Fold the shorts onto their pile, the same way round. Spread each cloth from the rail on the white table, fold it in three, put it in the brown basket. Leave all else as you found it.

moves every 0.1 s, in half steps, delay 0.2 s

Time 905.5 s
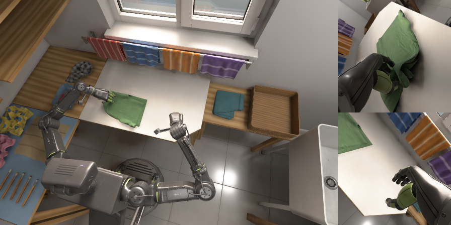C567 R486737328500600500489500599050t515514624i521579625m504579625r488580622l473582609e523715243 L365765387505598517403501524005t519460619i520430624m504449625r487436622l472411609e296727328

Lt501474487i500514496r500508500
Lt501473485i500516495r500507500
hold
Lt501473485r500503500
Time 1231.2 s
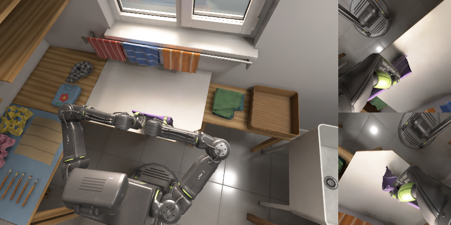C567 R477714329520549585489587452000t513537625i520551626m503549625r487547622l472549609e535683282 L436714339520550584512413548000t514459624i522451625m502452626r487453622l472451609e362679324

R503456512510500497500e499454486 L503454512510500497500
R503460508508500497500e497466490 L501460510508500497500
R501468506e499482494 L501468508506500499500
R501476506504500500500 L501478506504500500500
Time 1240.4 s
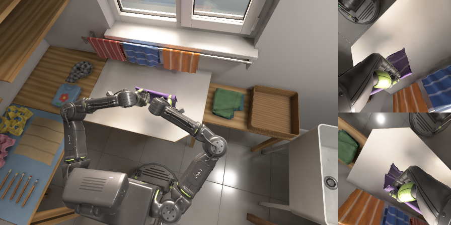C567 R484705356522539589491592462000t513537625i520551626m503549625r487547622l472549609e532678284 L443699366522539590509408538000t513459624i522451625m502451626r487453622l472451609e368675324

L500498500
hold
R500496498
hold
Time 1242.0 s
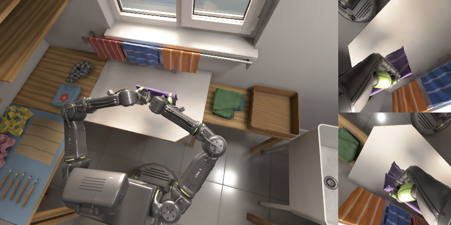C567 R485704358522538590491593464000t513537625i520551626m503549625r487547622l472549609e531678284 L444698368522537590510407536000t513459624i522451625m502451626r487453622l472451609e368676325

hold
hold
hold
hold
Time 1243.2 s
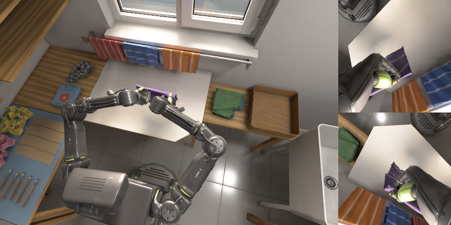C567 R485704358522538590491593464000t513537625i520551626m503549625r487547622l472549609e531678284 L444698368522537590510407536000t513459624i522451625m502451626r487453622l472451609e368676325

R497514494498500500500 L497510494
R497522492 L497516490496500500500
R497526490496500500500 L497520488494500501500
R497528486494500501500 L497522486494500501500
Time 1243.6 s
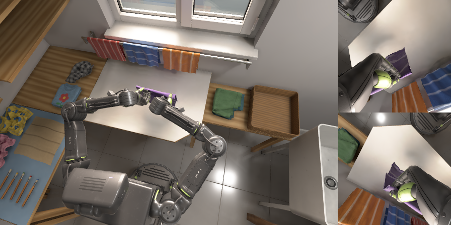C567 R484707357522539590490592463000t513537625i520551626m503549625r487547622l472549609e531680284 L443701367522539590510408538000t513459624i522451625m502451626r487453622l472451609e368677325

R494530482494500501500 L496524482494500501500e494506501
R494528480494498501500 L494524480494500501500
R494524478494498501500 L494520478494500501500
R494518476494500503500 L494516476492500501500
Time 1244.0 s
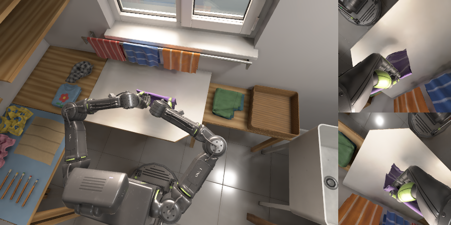C567 R483714354521543588490590459000t513537625i520551626m503549625r487547622l472549609e532683285 L442707364521543588510410542000t513459624i522451625m502451626r487453622l472451609e367678325

R494516474492500503500 L494514474492500501500
R493514471492500503500 L493512471492498501500
R491512469492500503500 L493510467492500503500
R491508465492500501500 L490508463492500503500
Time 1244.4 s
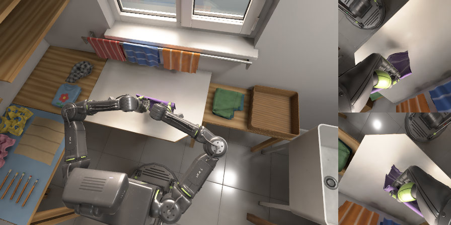C567 R482719349520547586489588454000t513537625i520551626m503549625r487547622l472549609e534684284 L441711359521548585510412547000t513459624i522451625m502451626r487453622l472451609e366680325

R490508463492500501500 L490508463492500503500
R490508461490500503500e504496496 L490508461490500501500
R490508463490500503500 L490508461490500501500
R490508463492500503500 L490510463492500503500
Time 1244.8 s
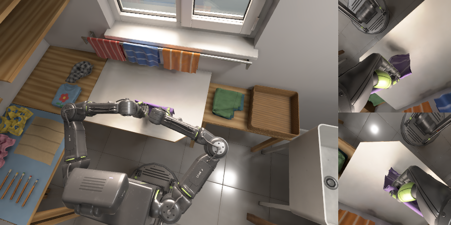C567 R480721341520553582488585448000t513537625i520551626m503549625r487547622l472549609e535684283 L439713350520554582512416552000t513459624i522451625m502452626r487453622l472451609e364681325

R490512463492500501500 L491510465492500503500
R493512465492502501500 L493512465492500503500
R491512467492500503500 L493512465492500501500
R491514469492500503500 L493512467492500501500
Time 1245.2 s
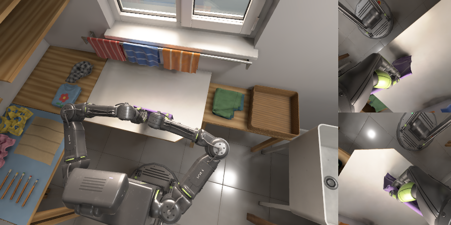C567 R478724333519558579486581443000t513537625i520551626m503549625r487547622l472549609e535685283 L437716343519559578514419557000t513459624i522451625m502452626r487453622l472451609e364682325

R493516467490500503500 L491514467490498503500
R493516467490500501500 L491516469490500503500e500502500
R493516469492500501500 L493514469492500503500e496500500
R491516469492500503500 L493514469492500501500
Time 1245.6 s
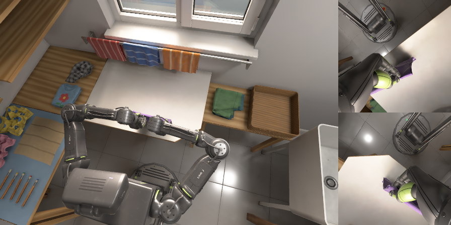C567 R477728326518564575485577438000t513537625i520551626m503549625r487547622l472549609e536687282 L436720335518564574515423563000t513459624i522451625m502452626r487453622l472451609e363683325

R491516471492500503500 L493516469492500501500
R491518469492500503500 L491516469492500503500
R493518469492500501500 L491518469492500503500
R493518471492500501500 L493518469492500501500
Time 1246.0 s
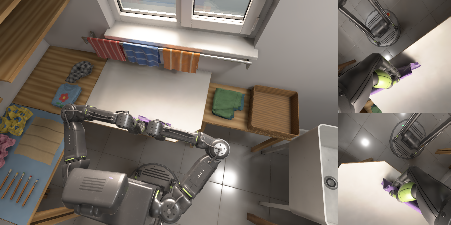C567 R475732319517568571484573434000t513537625i520551626m503549625r487547622l472549609e536689282 L434724329517569571516427567000t513459624i522451625m502452626r487453622l472451609e363684326

R491520471492500503500 L493518471492500501500
R491518473492500503500 L493516472492500503500
R494516474494500501500 L494514474494500503500
R496512480496500500500 L496512480494500501500
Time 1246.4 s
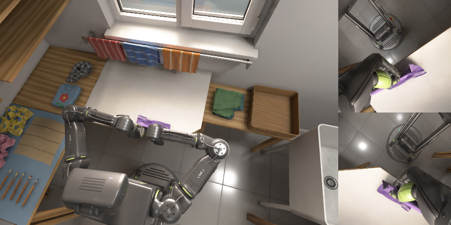C567 R473737313516572567483569430000t513537625i520551626m503549625r487547622l472549609e537691283 L433728322516573567517432571000t513459624i522451625m502452626r487453622l472451609e363686326

R497508486496500502500 L497508486
R497504492 L497502492
hold
hold
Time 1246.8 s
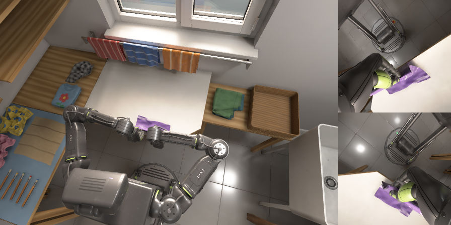C567 R472739310515574565482567428000t513537625i520551626m503549625r487547622l472549609e537693283 L432730319516575565517433573000t513459624i522451625m502452626r487453622l472451609e362688326

hold
hold
hold
hold
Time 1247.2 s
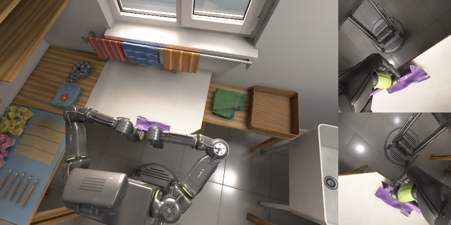C567 R472739310515574565482567428000t513537625i520551626m503549625r487547622l472549609e537693283 L432730319516575565517433573000t513459624i522451625m502452626r487453622l472451609e362688326

hold
hold
hold
R500492500502500498500 L500494500
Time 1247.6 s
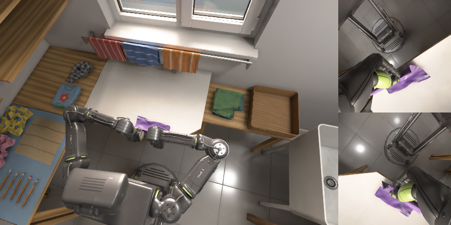C567 R472739310515574565482567428000t513537625i520551626m503549625r487547622l472549609e537693283 L432730319516575565517433573000t513459624i522451625m502452626r487453622l472451609e362688326

R500484502 L500486502502500500500
R500476504504500500500 L500478504504500500500
R500470504504500500500 L501472506506500499500
R502464504504500500500 L501466506506500499500
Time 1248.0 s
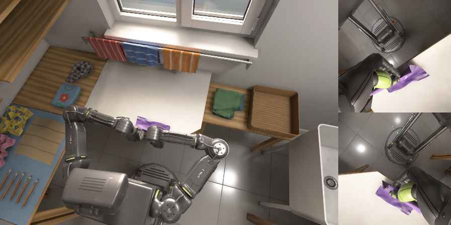C567 R473736311516573566483568429000t513537625i520551626m503549625r487547622l472549609e536691283 L432728320516574566517432572000t513459624i522451625m502452626r487453622l472451609e363686326

R500462504506500497500e498474498 L500464504506500499500
R500460502506500497500e500470496 L500462504506500499500
R500462498506500497500 L498462502506500499500e501468492
R500460498 L500460498504500500500e497460490
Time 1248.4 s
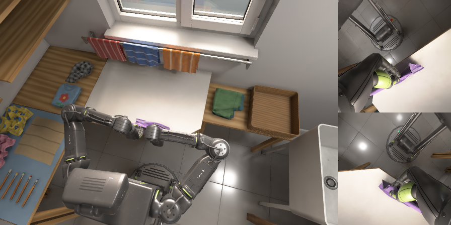C567 R473729312517571569484571431000t513537625i520551626m503549625r487547622l472549609e536686282 L432720322517571569517429569000t513459624i522451625m502452626r487453622l472451609e363682325

R498462496504500500500 L500462496504500500500e495454486
R498462496 L497462494
R500462496502500500500 L497462494504498500500
R500464496502500500500 L497464492
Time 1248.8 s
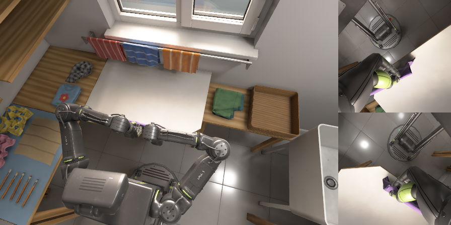C567 R473720312517568571484573434000t513537625i520551626m503549625r487547622l472549609e535681282 L432712321517569571517427567000t513459624i522451625m502452626r487453622l472451609e362673323

R497468494504500498500e497468492 L499468490502500500500
R497474494e497466490 L499474490e497478492
R499482494e499474490 L497480492502500500500e495478490
R500490496 Le495488494
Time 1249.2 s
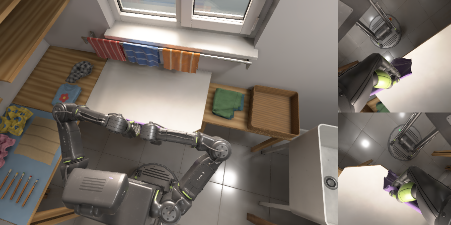C567 R473714311518567572485574435000t513537625i520551626m503549625r487547622l472549609e535675280 L432705320517567572516426566000t513459624i522451625m502452626r487453622l472451609e362669321

hold
L500498498
L500498498
hold
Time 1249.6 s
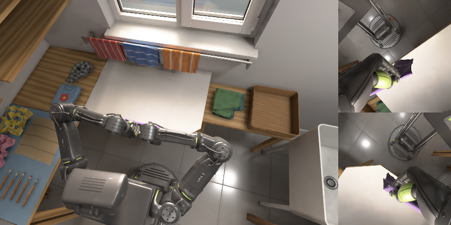C567 R473713311518567572485574435000t513537625i520551626m503549625r487547622l472549609e535673279 L432704320517567572516426565000t513459624i522451625m502452626r487453622l472451609e362667320

hold
hold
hold
hold
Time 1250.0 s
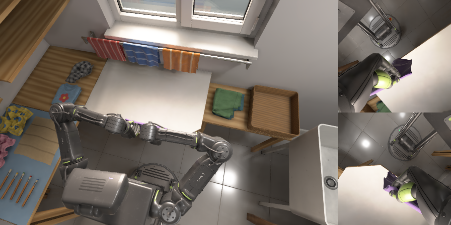C567 R473713311518567572485574435000t513537625i520551626m503549625r487547622l472549609e535673279 L432704320517567572516426565000t513459624i522451625m502452626r487453622l472451609e362667320

hold
hold
hold
hold
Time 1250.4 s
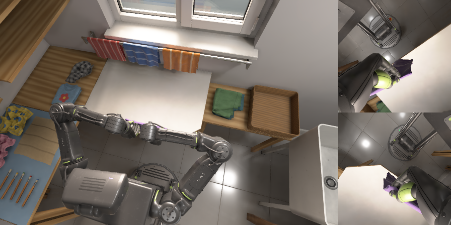C567 R473713311518567572485574435000t513537625i520551626m503549625r487547622l472549609e535673279 L432704320517567572516426565000t513459624i522451625m502452626r487453622l472451609e362667320

hold
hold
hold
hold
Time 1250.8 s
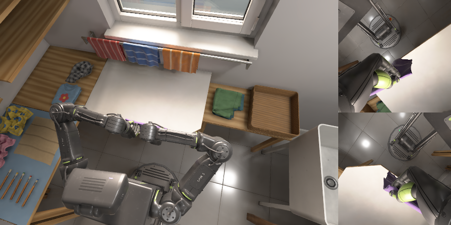C567 R473713311518567572485574435000t513537625i520551626m503549625r487547622l472549609e535673279 L432704320517567572516426565000t513459624i522451625m502452626r487453622l472451609e362667320

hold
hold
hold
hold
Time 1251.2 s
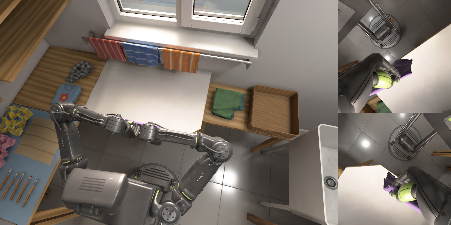C567 R473713311518567572485574435000t513537625i520551626m503549625r487547622l472549609e535673279 L432704320517567572516426565000t513459624i522451625m502452626r487453622l472451609e362667320

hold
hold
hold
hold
R497498486498500502500 L497498488498500500500
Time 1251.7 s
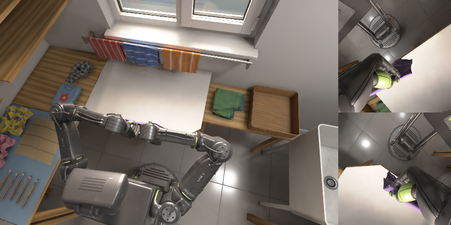C567 R473713311518567572485574435000t513537625i520551626m503549625r487547622l472549609e535673279 L432704320517567572516426565000t513459624i522451625m502452626r487453622l472451609e362667320

R494498474494500503500 L494498476494500501500
R491502465490500503500 L491500467490500501500
R488504459488500503500 L490504461488500503500
R488508459484500503500 L490510461486500503500
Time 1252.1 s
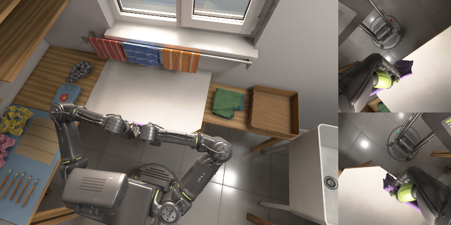C567 R472713307517569570484572433000t513537625i520551626m503549625r487547622l472549609e535673279 L431704316517569570516428567000t513459624i522451625m502452626r487453622l472451609e362667320

R490512463484500503500 L490514463484502503500
R493518472486500503500 L494520474484500503500
R497524484488500503500 L497526486488500503500
R499538492490502503500 L497538490490500503500e497518506
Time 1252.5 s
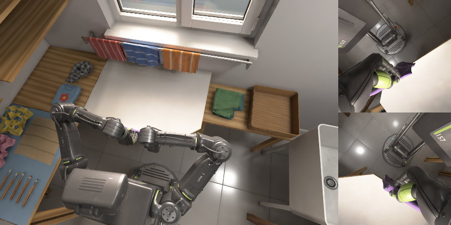C567 R470716299515576563482564426000t513537625i520551626m503549625r487547622l472549609e534675280 L429707308516577562518436574000t513459624i522451625m502452626r487453622l472451609e362669321

R500546496492500503500 L497548492492500501500
R498548496494500503500e506526503 L497548494494500501500
R498546496494500501500e504522504 L500546496494500501500
R500536500498500500500 L500538500
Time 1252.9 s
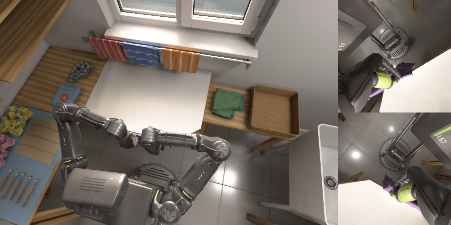C567 R469725297514581557481558421000t513537625i520551626m503549625r487547622l472549609e536680281 L429717307514581557519441579000t513459624i522451625m502452626r487453622l472451609e362674323

R500526504 L500526504502500500500
R503520516504500500500 L503518514504500500500
R506516526506500499500 L506516526506500497500
R510512537508500499500 L510514537508500497500
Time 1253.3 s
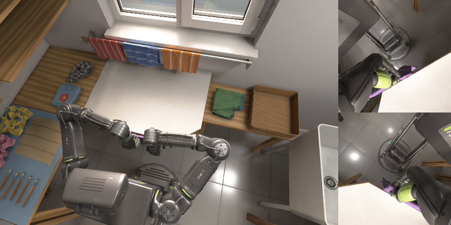C567 R469733298514582556480558421000t513537625i520551626m503549625r487547622l472549609e536684282 L429725308514582556519442579000t513459624i522451625m502452626r487453622l472451609e362678324

R512510545508500497500 L510512543508500499500
R513510551508500497500 L512510547506502499500
R513510553508500497500 L513508551506502497500
R513510555508500497500 L513508553508500497500e500508502
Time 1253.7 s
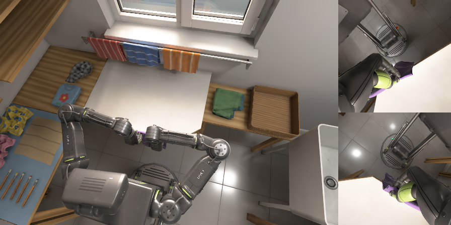C567 R472736308515579560481562424000t513537625i520551626m503549625r487547622l472549609e536687282 L431728317515579560519438576000t513459624i522451625m502452626r487453622l472451609e362681325

R513508553508500499500 L513508551508500497500e502504502
R512506547508500499500 L512508547508500497500e504504502
R512508543508500497500 L510508541508500497500
R510508541508498497500 L510508539510500499500
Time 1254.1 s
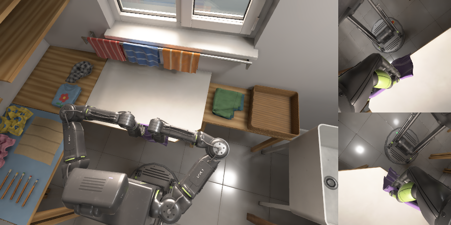C567 R475738320516575564481566427000t513537625i520551626m503549625r487547622l472549609e536689283 L434730329516575564518434573000t513459624i522451625m502452626r487453622l472451609e362683325

R510508541510500497500 L510508541510500499500
R510506541510500499500 L510508539508500497500
R510506541508500499500 L510508539508500497500
R512506541508500497500 L510506541508500497500
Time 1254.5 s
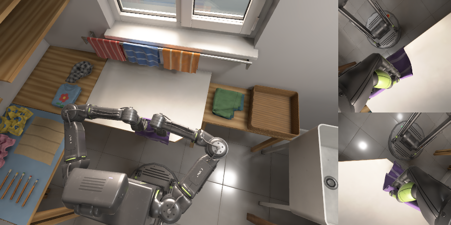C567 R477740330517571568483570431000t513537625i520551626m503549625r487547622l472549609e535691284 L436732339517571568517430569000t513459624i522451625m502452626r487453622l472451609e363685326

R512506541510500497500 L510506539508500497500
R510506541510500497500e494500505 L510506539508500497500
R510506541508500499500e491498507 L512506539510502499500
R510502539508500499500 L510504537508502499500
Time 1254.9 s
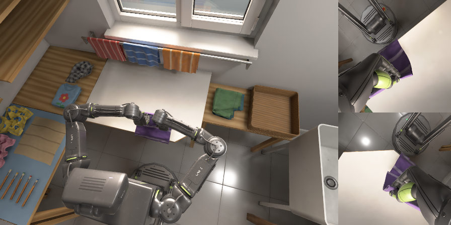C567 R480742340518567572484575435000t513537625i520551626m503549625r487547622l472549609e534692285 L439734348518567572515426565000t513459624i522451625m502451626r487453622l472451609e364686326

R509502533508500497500 L507502533506500497500
R506502526 L506502526506500497500
R504500518504500500500 L503500516
R501498508 L501498508502500500500
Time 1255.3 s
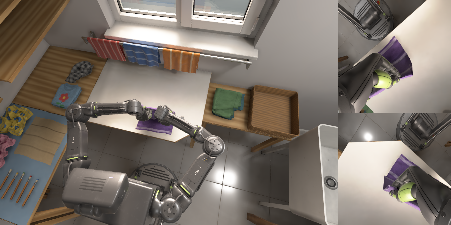C567 R482743348519563576485578439000t513537625i520551626m503549625r487547622l472549609e532692286 L441736357519563575515422561000t513459624i522451625m502451626r487453622l472451609e366688327

L500498500502500500500
hold
hold
R500498498 L500498498
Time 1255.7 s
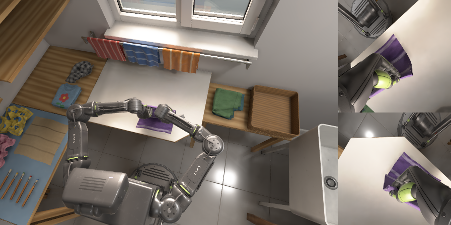C567 R482743350519562577485579440000t513537625i520551626m503549625r487547622l472549609e532692286 L441736358519562576515421560000t513458624i522451625m502451626r487453622l472451609e366688327

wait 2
R500502496 L499502494
R497506494 L497508492
R497512490500498500500 L495514488
R497514486 L495518486e498506500
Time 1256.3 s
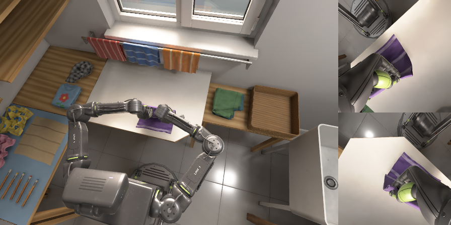C567 R482744350519561577485579440000t513537625i520551626m503549625r487547622l472549609e532693286 L441737358519562576515421560000t513458624i522451625m502451626r487453622l472451609e366688327

R496516482 L494522482500498500500e498506500
R496518480 L494524478e496510500
R496518478498500500500 L494524476498500500500e496512500
R496514478 L494522476e496512500
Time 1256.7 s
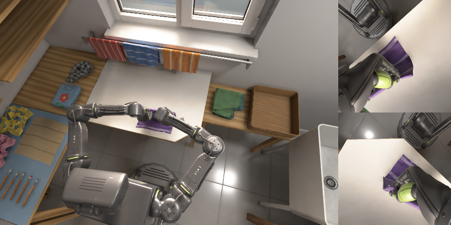C567 R481748347518561577485579440000t513537625i520551626m503549625r487547622l472549609e533695286 L440742354518562577514421560000t513458624i522451625m502451626r487453622l472451609e365690327

R494514476498500500500 L494522474498500500500e496512500
R494514474496500500500 L494522474496500500500e496512500
R493514472 L496522474e496512500
R494514474498500500500 L496522474498500500500
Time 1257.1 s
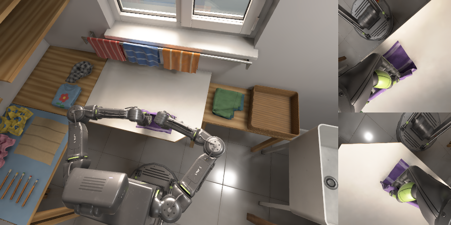C567 R480751342518563576485578439000t513537625i520551626m503549625r487547622l472549609e534696285 L439747350518563576515422561000t513458624i522451625m502451626r487453622l472451609e364692327

R494514474498500500500 L493522472498500500500
R494514476496500500500 L494520474496500500500
R494516476496500500500 L494522476496500500500
R494516474496500500500 L494522476496500500500
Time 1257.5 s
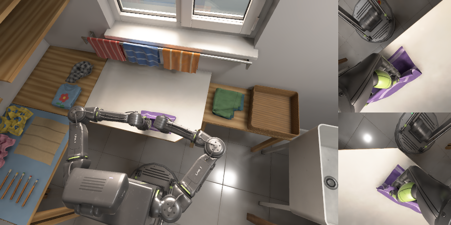C567 R479755336518565574485576437000t513537625i520551626m503549625r487547622l472549609e535698284 L438753344518565574515424563000t513459624i522451625m502451626r487453622l472451609e363695327

R494516474494500503500 L494522474494500501500
R494516476 L494520474494500501500
R494514476496500500500 L494518476496500502500
R496512478496500500500 L494518478496500502500
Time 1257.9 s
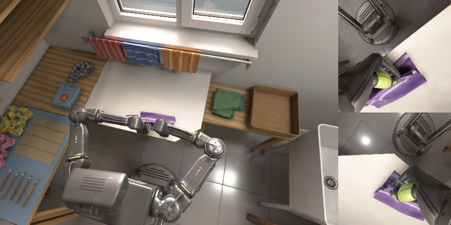C567 R478759332517567572484574435000t513537625i520551626m503549625r487547622l472549609e536700284 L437758339518567572515426566000t513459624i522451625m502451626r487453622l472451609e363697327

R496510482496500500500 L496514482
R497508488 L497508488498500500500
R497502492 L497504492
hold
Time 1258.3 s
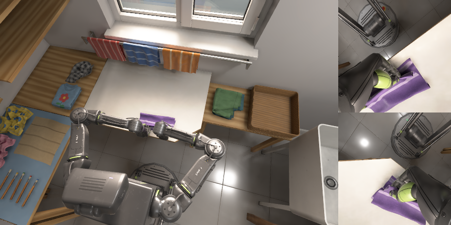C567 R477762328517569570484572433000t513537625i520551626m503549625r487547622l472549609e536701284 L436761335517569570516428567000t513459624i522451625m502451626r487453622l472451609e363700327

L500498498
R500498500
hold
hold
hold
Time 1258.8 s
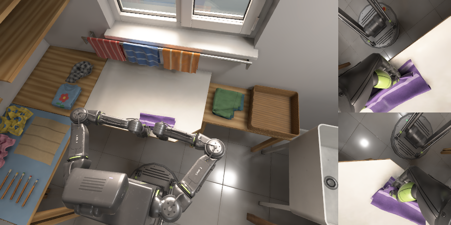C567 R477762328517569570484572433000t513537625i520551626m503549625r487547622l472549609e536702284 L435762335517569570516428567000t513459624i522451625m502451626r487453622l472451609e363700327

R500496496t504521491i500489495m501499498r500505500l499504501 L500496496t504482492i498508496m502503497r500496500l499496501
R497496494t503504497i501504500m501510500r499515501l499514501 Lt502500498i499493500m501491499r499485501l498487501
Rt502490499i501510499m501517500r500518501l500521501 L500496496t502514500i499488500m501485500r499482500l500481501
R500496496t502486500i501519500m500515500r500516500l501515499 L498496496t502518501i499481501m501482500r501487500
R500494496t501485501i501517499m500512500r501509499 L498496496t501517501i499484500m501487500r501491499l501492499
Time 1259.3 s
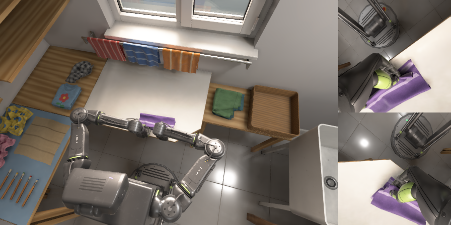C567 R477762327517569570484572433003t515538623i520554625m504558625r487559623l471562611e536702284 L436762335517569570516428567001t514460623i521445625m503444625r487441623l471439610e363700327

Rt500493500i500509500m500505500l501503499 Lt500507500i500492499m501494499l501496499
R498498498t500498500i500501500 Li500499500
R497498492498500502500 L498496496t500499500i500501500r500498500
R497496486 L497494490r500499500
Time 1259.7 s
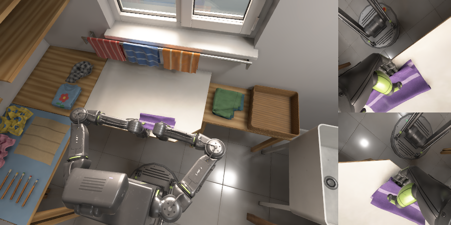C567 R477762327517569570484572433029t515525624i521570625m504568625r488568622l472570609e536701284 L435761334517569570516428567029t515475624i521431625m504431625r488432622l473430609e363700327

R494494482 L495494486498502500500
R494494480498500500500 L495494486
R494494480 L493494489498500500500
R494496480498500500500 L493496487
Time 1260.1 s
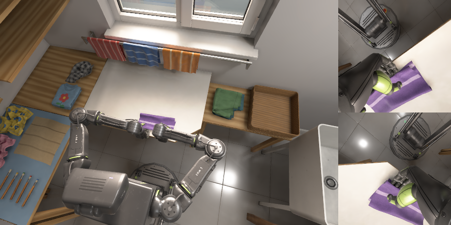C567 R476761323516570569483571432029t515525624i521569625m504568625r488568622l472570609e536701283 L434760332517570569517429568028t515475624i521432625m504431625r488431622l473430609e362700327

R496496480498500500500 L493496487498500500500
R496498482 L493496489
R497498486498500500500 L495498492498500500500
R497498488 L495498494
